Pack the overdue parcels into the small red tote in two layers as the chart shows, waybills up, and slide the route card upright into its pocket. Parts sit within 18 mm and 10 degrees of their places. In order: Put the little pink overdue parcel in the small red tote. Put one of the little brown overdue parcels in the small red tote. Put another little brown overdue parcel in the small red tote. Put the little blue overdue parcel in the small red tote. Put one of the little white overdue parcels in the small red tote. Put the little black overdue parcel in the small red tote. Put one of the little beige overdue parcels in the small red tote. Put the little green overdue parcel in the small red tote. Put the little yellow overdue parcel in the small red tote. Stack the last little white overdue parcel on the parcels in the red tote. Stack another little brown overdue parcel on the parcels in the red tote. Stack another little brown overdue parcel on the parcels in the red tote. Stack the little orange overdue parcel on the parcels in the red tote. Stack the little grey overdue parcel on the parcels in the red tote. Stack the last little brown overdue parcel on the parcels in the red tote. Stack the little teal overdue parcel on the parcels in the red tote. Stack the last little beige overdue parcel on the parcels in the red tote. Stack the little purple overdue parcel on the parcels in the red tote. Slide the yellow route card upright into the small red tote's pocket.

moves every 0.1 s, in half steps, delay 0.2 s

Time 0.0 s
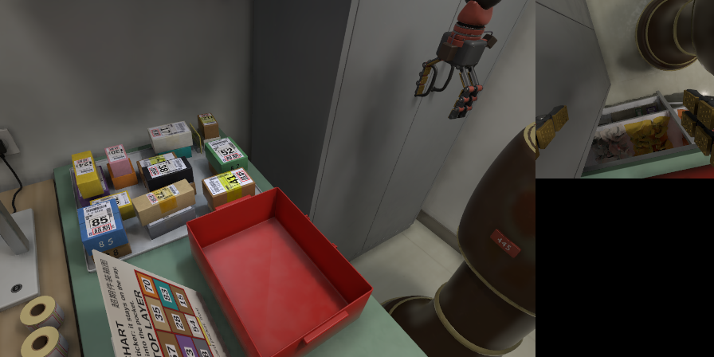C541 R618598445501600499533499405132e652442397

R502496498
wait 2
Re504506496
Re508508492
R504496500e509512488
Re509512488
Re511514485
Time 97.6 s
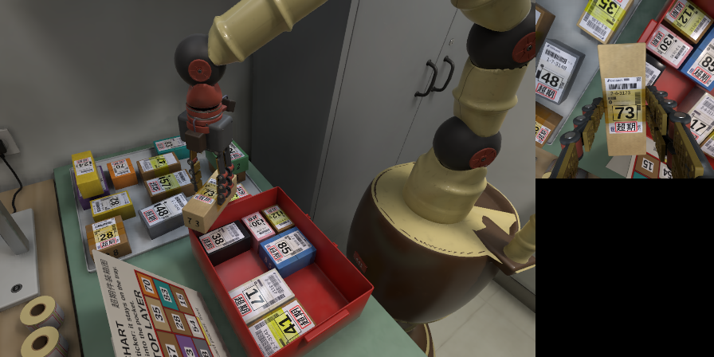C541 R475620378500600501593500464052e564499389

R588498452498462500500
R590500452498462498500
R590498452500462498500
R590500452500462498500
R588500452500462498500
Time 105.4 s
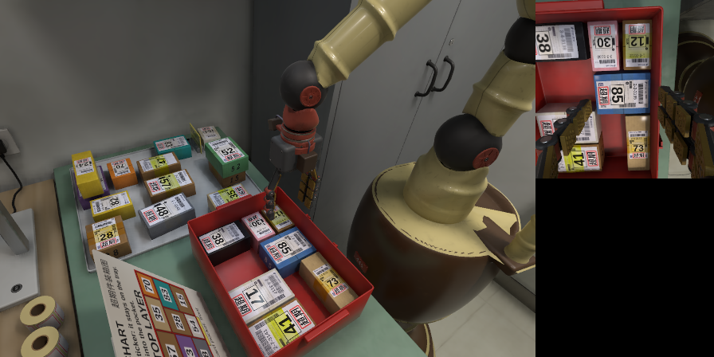C541 R514627377500600499585500553088e595491391

R444506601
R444504601
R444504601
R444504601
R444504599
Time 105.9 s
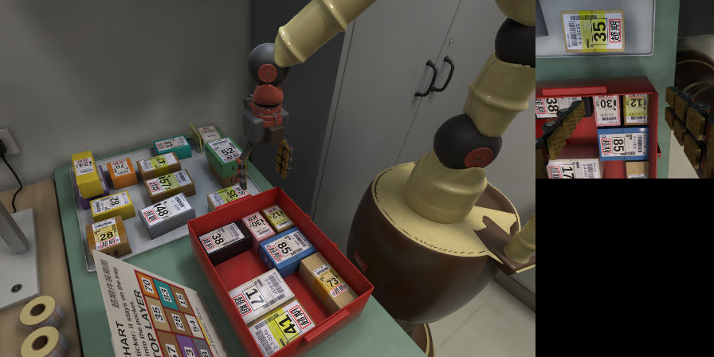C541 R500629403501600499585500552100e583493397

R444504599
R444504599
R446506599
R446506599
R448504592
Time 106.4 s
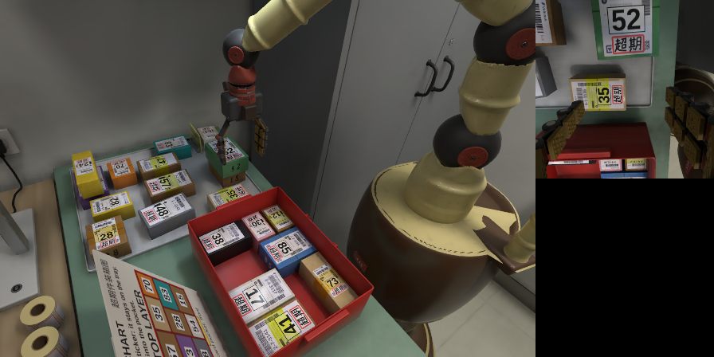C541 R486630428501600499585500552100e569499406

R454504582
R465502566
R476500547
R487498527
R494500510
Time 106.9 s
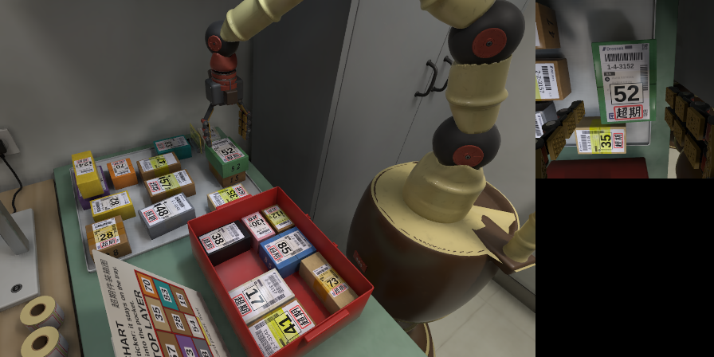C541 R474632449501600499585500552100e557506416

hold
R502498498502502500500
hold
hold
hold
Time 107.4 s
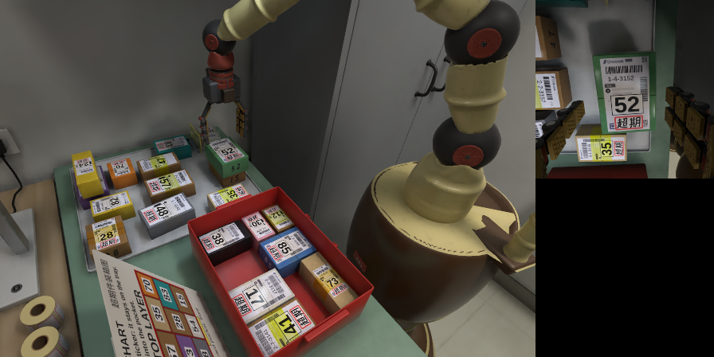C541 R472632451501600500586499552100e555507418

hold
hold
R504496496
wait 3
R506510498500498502500
R508524498500496502500
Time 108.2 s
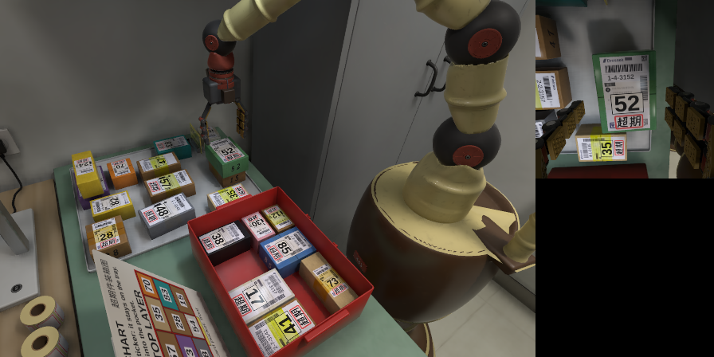C541 R472632451501600500586499551100e555507418

R510536500500496500500
R504538500500496500484
R504534500
R504524498
R504508500
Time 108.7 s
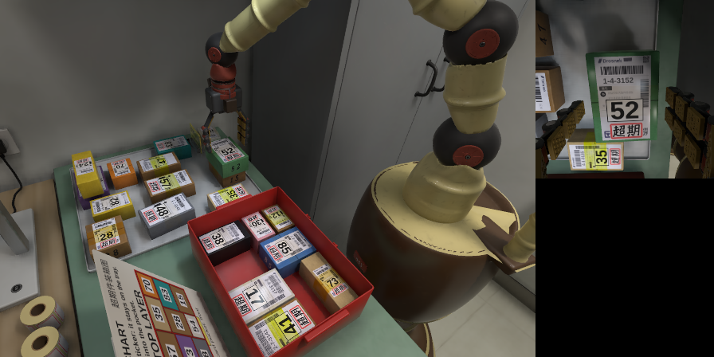C541 R473640451501600500584500554100e553509419

hold
hold
hold
hold
R502496498500500500493
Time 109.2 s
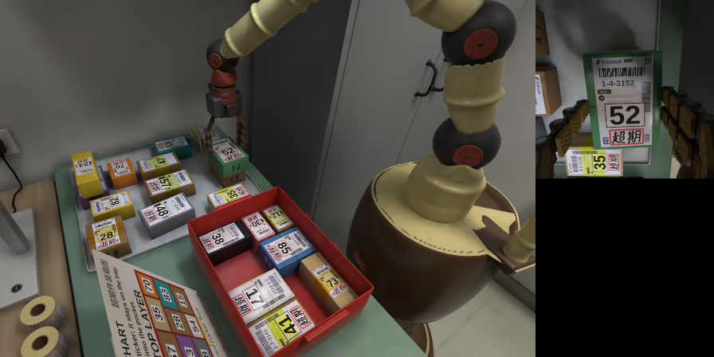C541 R474643451500600500584500554090e552511419

R502496498500500500504
hold
hold
R502472498
R502446498
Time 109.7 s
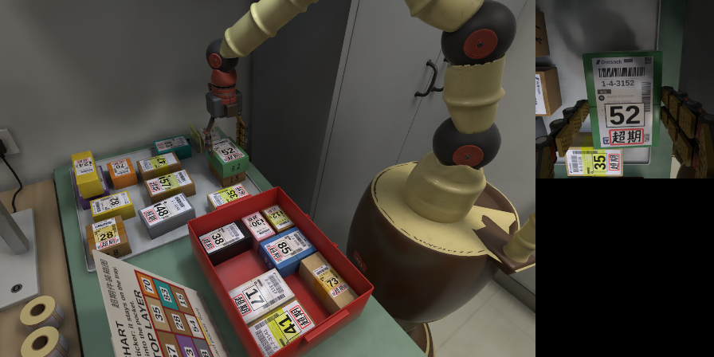C541 R474643451500600500584500554090e552511419

R502410496500502502500
R505394488500506500500
R508400464500518500500
R513430437500528498500
R514464421500536500500
